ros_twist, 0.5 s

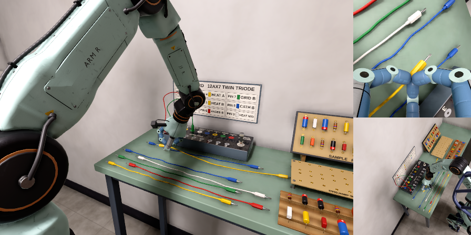R 447 156 49, -5 47 -88, 82 52 23, 2, tips 0 -10 132, 8 4 129, -5 4 133. Base. Camera -66 -344 428, 71 61 -34, 64 -76 -3

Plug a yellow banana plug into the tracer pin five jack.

twist: {linear: {x: -0.196, y: -0.049, z: 0.074}, angular: {x: 0.01, y: 0.00, z: 0.55}}
gripper: {position: 0.000}
thumb: {thumb_x: 0.000, thumb_y: 0.009, thumb_z: -0.004}
index: {index_x: -0.008, index_y: -0.005, index_z: -0.006}
middle: {middle_x: 0.009, middle_y: -0.005, middle_z: -0.007}
cmd_vel: {linear: {x: 0.000, y: 0.000}, angular: {z: 0.000}}
